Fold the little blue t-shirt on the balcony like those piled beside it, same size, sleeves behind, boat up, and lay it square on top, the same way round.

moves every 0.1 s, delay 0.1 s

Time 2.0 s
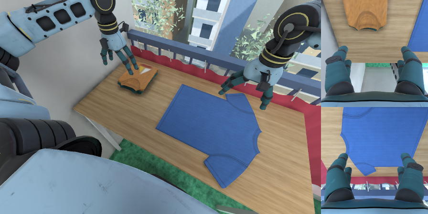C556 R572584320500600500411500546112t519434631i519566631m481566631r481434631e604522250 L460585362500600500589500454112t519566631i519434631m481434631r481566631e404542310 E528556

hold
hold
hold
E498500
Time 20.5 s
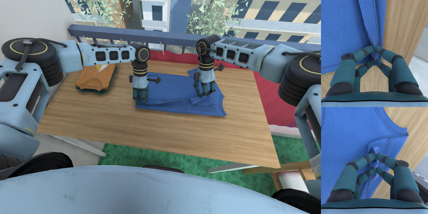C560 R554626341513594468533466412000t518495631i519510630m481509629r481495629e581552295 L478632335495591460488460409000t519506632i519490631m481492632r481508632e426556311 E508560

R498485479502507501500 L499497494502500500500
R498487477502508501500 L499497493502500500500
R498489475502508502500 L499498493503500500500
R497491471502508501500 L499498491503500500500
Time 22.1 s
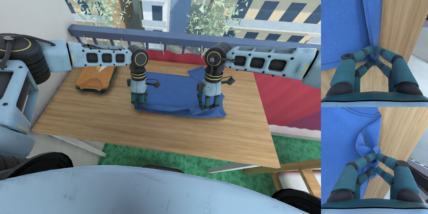C560 R552622323506595471519470407000t518495631i519510630m481509629r481495629e600544286 L478630330495593464488464407000t519506632i519490631m481492632r481508632e420552310 E508560

R502513519498492499500 L500503504497500500500
R502513516498492499500 L500504503498500500500
R502512515498492499500 L500504503498500500500
R502512514499493499500 L500504503
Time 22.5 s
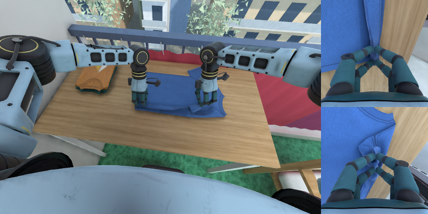C560 R552626330509594468528467410000t518495631i519510630m481509629r481495629e593548290 L478631331495592461488461409000t519506632i519490631m481492632r481508632e423554310 E508560

R502512514499494499500 L501503503498500500500
R501512512499494499500 L501503503
R501511511499494499500 L501503503498500501500
R501509509499495499500 L500503502
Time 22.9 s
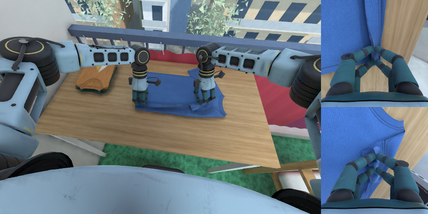C560 R553630335513593466535464413000t518495631i519510630m481509629r481495629e587551293 L478632333495591459488459410000t519506632i519490631m481492632r481508632e425555311 E508560

R501508508499496499500 L500503501
R501505505
R500503502500498500500
L500501500
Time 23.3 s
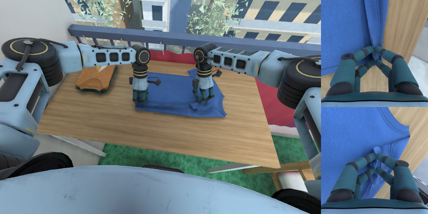C560 R553632337515593465538462416000t518495631i519510630m481509629r481495629e582554295 L478633333494591458488458410000t519506632i519490631m481492632r481508632e426556311 E508560

hold
hold
R501501501 L500501499499500500500
R502501503499500499500 L500501500498500500500
R502501505498500499500 L500501501498500500500
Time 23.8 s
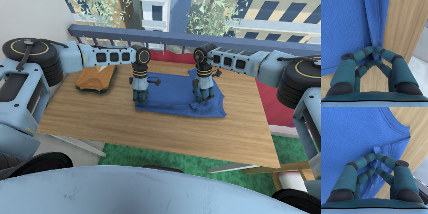C560 R554633338515593466539462416000t518495631i519510630m481509629r481495629e582554295 L478633334494591458488458410000t519506632i519490631m481492632r481508632e426556311 E508560

R503501506497500498500 L501501502498500500500
R503501506 L501501502498500500500
R503501506498500498500 L500501501497500500500
R503501505498500499500 L500500501
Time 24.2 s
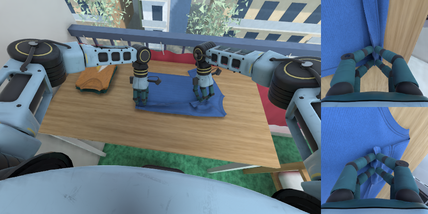C560 R554633340517591463538459417000t518495631i519510630m481509629r481495629e577556296 L478633335494589455488455411000t519506632i519490631m481492632r481508632e428557312 E508560

R502501504498500499500 L500501500498500500500
R501500502 L501501500
hold
hold
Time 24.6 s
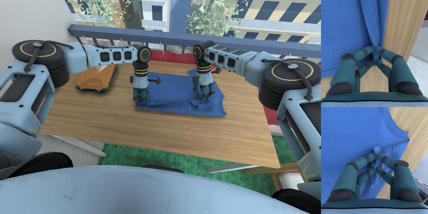C560 R555633342518590460537457418000t518495631i519510630m481509629r481495629e573558296 L478633335494588453488453413000t519506632i519490631m481492631r481508632e430557312 E508560

L500500499
hold
Rm500469479 Lt500473483i500536475m500537472r500463472
Rt500516489i500473484m500477486r500522485 Lt500482489i500528483m500528481r500472481
Rt500497497i500494496m500496497r500501497 L500500499501500500500t500501497i500506496m500505495r500495494
R501500499501500500500t500482500i500512500m500513501r500483501 Lt500517499i500488500m500485499r500514499
R501499499502500501500t500480501i500517501m500517502r500479502 L500499499502500500500t500519500i500483501m500481500r500518500
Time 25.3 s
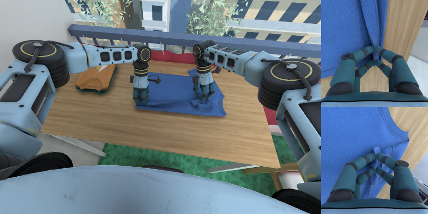C560 R555633342518590461537457418000t518493630i519509630m481509629r481494629e573558297 L479633335494588453488453413000t519507631i519491630m481492631r481509631e430557312 E508560

R500498499t500482502i500519503m500518503r500480503 L500498500t500518501i500482502m500480501r500519501
R500497499502500501500t500493500i500509501m500509501r500490501 L500497500502500500500t500507500i500491500m500490500r500509500
R500496499502500501500t500499500m500503500r500497500 L500496500502500500500t500501500i500497500m500497500
R500495499502500501500 L500495500502500500500
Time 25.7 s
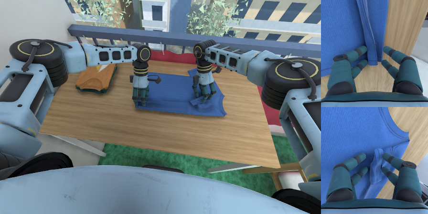C560 R555632342517591462538459417037t518473631i519526631m481526631r481474631e575557296 L478632335494589455488455412036t519527631i519475631m481474631r481526631e429557312 E508560

R500495499502500501500r500501500 L500494500502500500500
R500494500503501501500 L500494501503500500500
R500493501505502502500 L500493501506500499500m500501500
R500492501508503503500 L500492502509500499500e490488498
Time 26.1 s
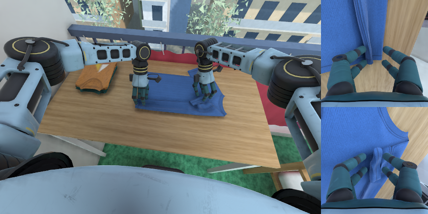C560 R555630342516592465538461416036t518474631i519526631m481526631r481474631e577555296 L479630336494590458488457410035t519526631i519474631m481474631r481526631e427555312 E508560

R500490501509504504500 L500490503510500499500e490486498
R500489502510505504500 L500488504511500499500e490484498
R500488503510505504500 L501487505511500498500
R500487504509505504500 L501486506510500498500
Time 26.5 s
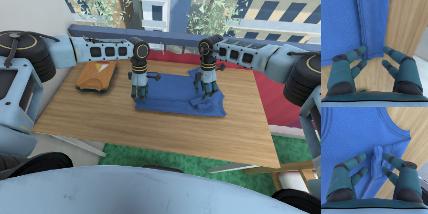C560 R555627344511596474536472411036t518474631i519526631m481526631r481475631e585551294 L479627338495595468488468406035t519525631i519474631m481475631r481526631e423551311 E508560

R500487504508504504500 L501486506509500498500
R499487504508504503500 L501487506509500499500
R499489503507503503500 L501488505508500499500
R500490503506503502500 L501490505507500499500
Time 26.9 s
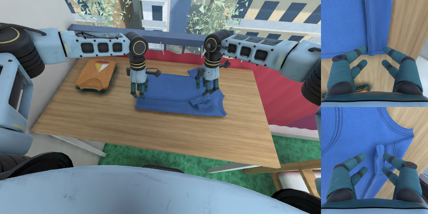C560 R555622346506599484532483407036t518474631i519526631m481526631r481475631e591547292 L479622340497598480487480403035t519525631i519474631m481475631r481526631e420546309 E508560

R500493502 L501493503
R500497501502501501500
hold
hold
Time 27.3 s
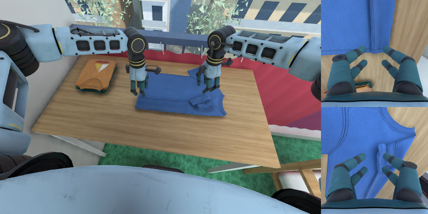C560 R554619347504599490529489405036t518474631i519526631m481526631r481475631e593545291 L479619342498599486487486402035t519525631i519474631m481475631r481526631e418545309 E508560

hold
hold
hold
R500500498
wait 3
R501501494502499500500
R501502490504499501500
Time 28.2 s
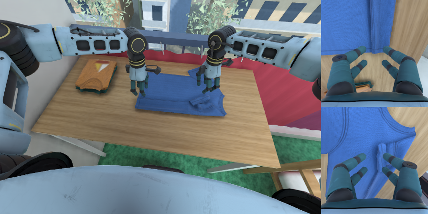C560 R554619347503599490529489405036t518474631i519526631m481526631r481475631e593545290 L479619342498599486487486402035t519525631i519474631m481475631r481526631e418545309 E508560

R502503486505498502500
R502503485506498503500e517493489
R502503484507497503500
R501504484507497503500
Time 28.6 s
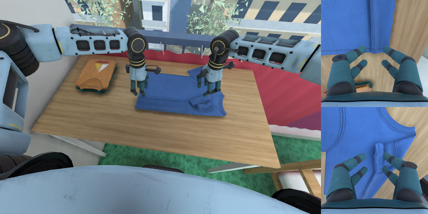C560 R555620343501600496532495405036t518474631i519526631m481526631r481475631e599544287 L479619342498599486487486402035t519525631i519474631m481475631r481526631e418545309 E508560

R501504484507497503500
R501505485508498503500
R501506486508497503500
R500506487509497503500
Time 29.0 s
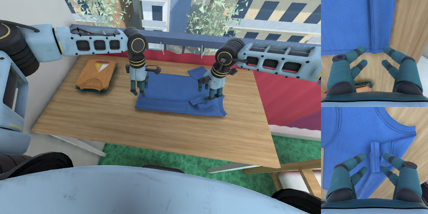C560 R555621338498600505535506406036t518474631i519526631m481526631r481475631e606542282 L479619342498599486487486402035t519525631i519474631m481475631r481526631e418545309 E508560

R500507488509497504500
R500507489509497504500
R500508491510496504500
R500508493510496504500
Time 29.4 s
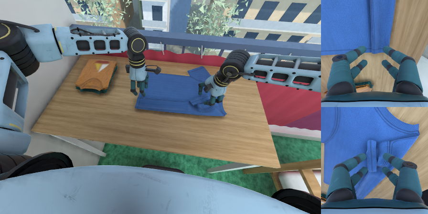C560 R555623335493598516538518409036t518474631i519526631m481526631r481475631e611543276 L479619342498599486487486402035t519525631i519474631m481475631r481526631e418545309 E508560

R499510496508497504500
R499512498506497503500
R498514500505498502500
R497513502504498502500
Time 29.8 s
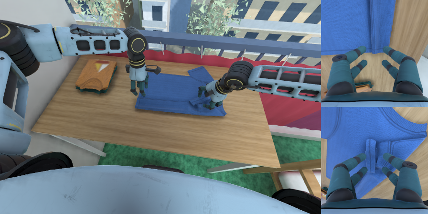C560 R555626334488596526540529413036t518474631i519526631m481526631r481475631e615545273 L479619342498599486487486402035t519525631i519474631m481475631r481526631e418545309 E508560

R496511503504498502500
R495507505
R494504508
R492502511
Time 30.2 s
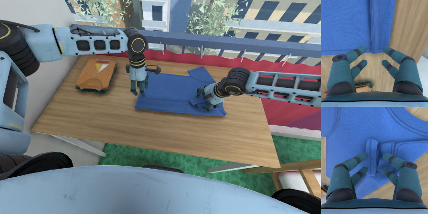C560 R554630335485594530542533415036t518474631i519526631m481526631r481475631e615547273 L479619342498599486487486402035t519525631i519474631m481475631r481526631e418545309 E508560

R491501514
R490501516
R490500516501500500500
R490500516
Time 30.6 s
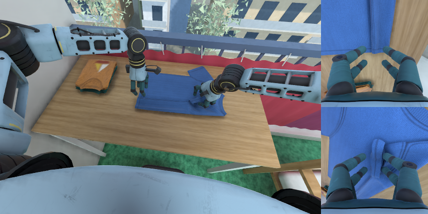C560 R551630340485594530542533416036t518474631i519526631m481526631r481475631e611548277 L479619342498599486487486402035t519525631i519474631m481475631r481526631e418545309 E508560

R489500515
R488501515e486499513
R488501515e485499513
R488500515e485499512
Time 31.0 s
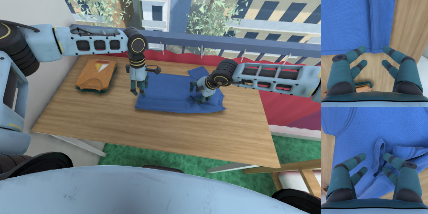C560 R547631346485594530542534416036t518474631i519526631m481526631r481475631e607549281 L479619342498599486487486402035t519525631i519474631m481475631r481526631e418545309 E508560

R488500515
R489500515
R489500514
R490500513
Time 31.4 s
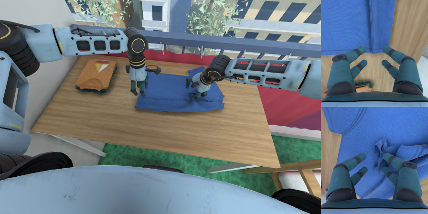C560 R543631351485594530542534416036t518474631i519526631m481526631r481475631e601549285 L479619342498599486487486402035t519525631i519474631m481475631r481526631e419545309 E508560

R491500512
R494501512
R496501511500501500500
R497499510499502499500
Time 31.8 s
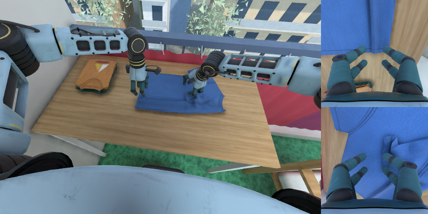C560 R540631356485594530542534416036t518474631i519526631m481526631r481475631e597550288 L479619342498599486487486402035t519525631i519474631m481475631r481526631e419545309 E508560

R497497509497504499500
R497495509496505498500
R498493508496505498500
R499491508497505498500
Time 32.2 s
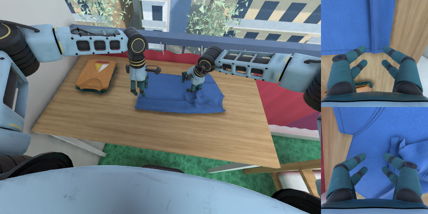C560 R539630360487595528539530413036t518474631i519526631m481526631r481475631e593551291 L479619342498599486487486402035t519525631i519474631m481475631r481526631e418545309 E508560

R499490507497505499500
R499489506497505499500
R500489506496504498500
R500490505497504498500
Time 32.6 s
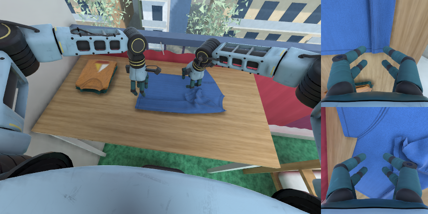C560 R538626363490597524534526410036t518474631i519526631m481526631r481475631e589550292 L479619342498599486487486402035t519525631i519474631m481475631r481526631e419545309 E508560

R500490504497504499500
R500491503498503499500
R501494501498502499500
hold
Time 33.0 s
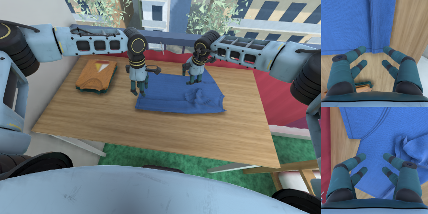C560 R538623365493598520530521407036t518474631i519526631m481526631r481475631e586549294 L479619342498599486487486402035t519525631i519474631m481475631r481526631e419545309 E508560

R500500499
hold
hold
R502501499500504501500t500502499i500496499m500496499r500504499 L502501497501500500500
R503502498500508502500t500511497i500483495m500484495r500517495 L504502496
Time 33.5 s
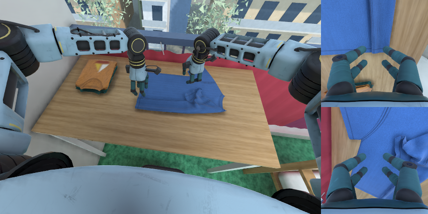C560 R538622365494598519530520407036t518474631i519526631m481526631r481475631e585549294 L479619342498599486487486402035t519525631i519474631m481475631r481526631e419545309 E508560

R504502497499512503500t500504499i500494499m500495499r500506499 L506503494502500500500
R505502497499514504500t500512497i500482494m500482494r500518494 L507504494502500500500
R505503497499516504500t500497502i500506503m500505503r500494503 L507505493503500500500
R506503497499517505500r500492503 L508506493503500500500
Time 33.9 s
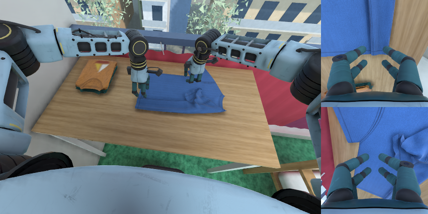C560 R540622365493598519517520404016t518482629i519515628m481515628r481486628e586549293 L481620341498599488487488402035t519525631i519474631m481475631r481526631e419545309 E508560

R506503496499518505500 L508506493503500499500
R506503496499519505500i500505501 L508506493503500499500
R506503496498521505500 L508507493503500499500
R506503496498521505500 L508508492503500500500
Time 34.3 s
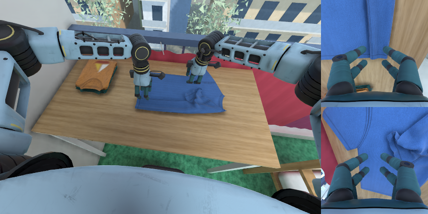C560 R542623364492598520495520402027t518479631i519521631m481521631r481479631e589549292 L484622339499600491487491401035t519525631i519474631m481475631r481526631e419545309 E508560

R507503496498522506500 L508509493503500500500
R507504496499522506500e507498497 L507509493504500499500
R508504496499522506500e506498497 L507509494504500499500
R507503495498522506500e506498497 L506509494504500499500
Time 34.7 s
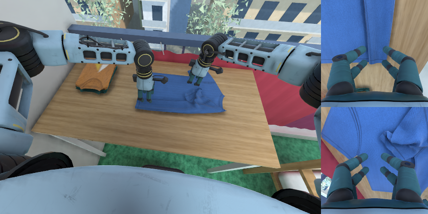C560 R544624363490597520467516407027t518478631i519522631m481521631r481478631e591549291 L487625337499600495487495401035t519525631i519474631m481475631r481526631e421546310 E508560

R507503495498522506500 L505509494
R506503496498522506500 L504509495503500500500
R506503496499521505500 L504510495
R506503496498521505500 L503510496
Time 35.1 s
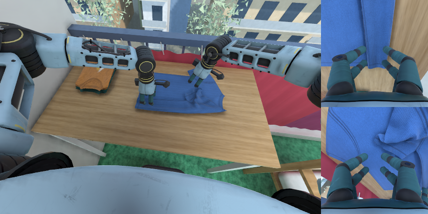C560 R546625362489597521442511419027t518478631i519522631m481521631r481478631e594549290 L488627335499600499487499401035t519525631i519474631m481475631r481526631e421547310 E508560

R506503496498520505500 L503510496e506501502
R505503496499518505500 L502510497
R505503497499517504500 L502510497
R505503497499515504500 L501510497
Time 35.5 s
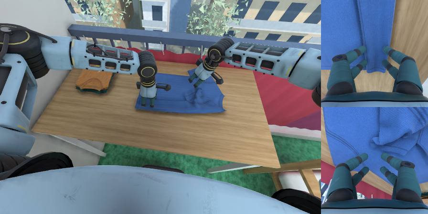C560 R548626361488597522424505436027t518478631i519522631m481521631r481478631e596549289 L490631334499600500487500401035t519525631i519474631m481475631r481526631e423548311 E508560

R505502497499514504500 L501509498
R504502497499512503500 L501507498
hold
L500503499
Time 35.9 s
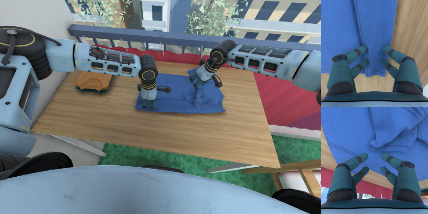C560 R550627360487597523413501450027t518478631i519522631m481521631r481478631e598549288 L490634334499600500487500401035t519525631i519474631m481475631r481526631e424549311 E508560

hold
hold
hold
R500503499
R500505498
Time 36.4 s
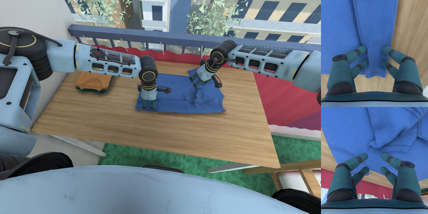C560 R550627360488597523412500452027t518478631i519522631m481521631r481478631e598549288 L490635334499600500487500401035t519525631i519474631m481475631r481526631e424550311 E508560

R500507498
R500507498
R500508498
R500509497
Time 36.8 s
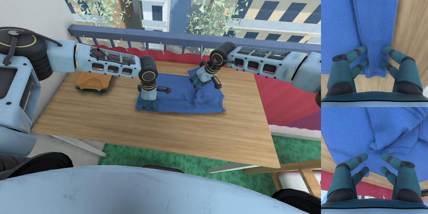C560 R550629360488597523412500452027t518478631i519522631m481521631r481478631e598550288 L490635334499600500487500401035t519525631i519474631m481475631r481526631e424550311 E508560

R500509497
R500508498
R500507498
R500506498
